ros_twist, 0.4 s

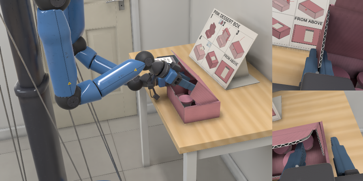R 524 -13 188, 78 21 -60, 24 -97 -2, 48. L 512 211 112, 96 28 0, 28 -96 3, 6. Base. Camera 378 -1392 966, -4 86 -50, 100 2 -6

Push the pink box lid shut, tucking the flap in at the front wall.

right_twist: {linear: {x: -0.073, y: -0.038, z: 0.139}, angular: {x: -0.44, y: 0.10, z: 1.02}}
right_gripper: {position: 0.058}
left_twist: {linear: {x: 0.000, y: 0.000, z: 0.000}, angular: {x: 0.00, y: 0.00, z: 0.00}}
left_gripper: {position: 0.000}
cmd_vel: {linear: {x: 0.000, y: 0.000}, angular: {z: 0.000}}
